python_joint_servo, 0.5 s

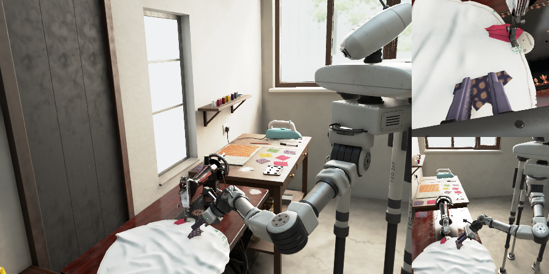R joints -27 70 106 119 157 59 -64, 667 -356 797, 52 -53 -67, -71 -70 0, 23. Torso joints 632. Camera 1022 838 1467, -32 -92 -24, -94 34 -5
arm.servo_j([-0.470, 1.230, 1.847, 2.082, 2.735, 1.033, -1.115])
arm.gripper.move(0.023)
torso.move(0.632)

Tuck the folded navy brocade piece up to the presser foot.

arm.servo_j([-0.469, 1.211, 1.861, 2.059, 2.756, 1.016, -1.111])
